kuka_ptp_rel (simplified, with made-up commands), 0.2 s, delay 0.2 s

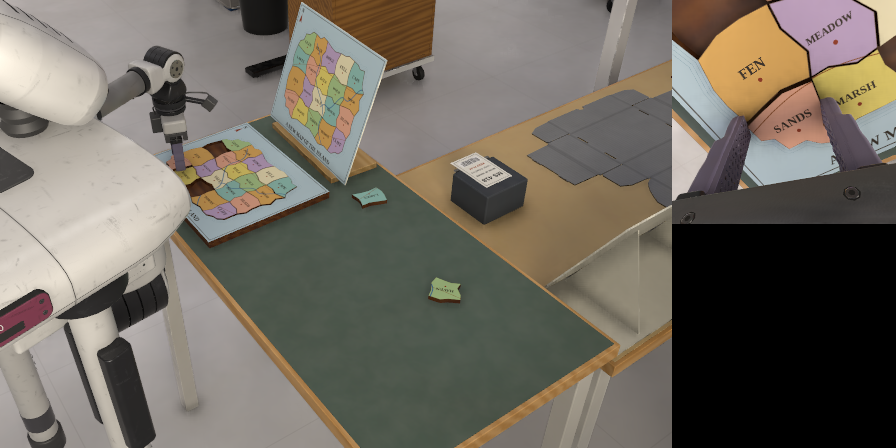R joints -82 94 89 74 87 92 40, 677 433 32, 0 0 -100, -54 -84 0, 57. Torso joints 575. Base. Camera -172 -760 973, 59 51 -62, 65 -76 -1

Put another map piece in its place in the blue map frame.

GRIP(72.3)
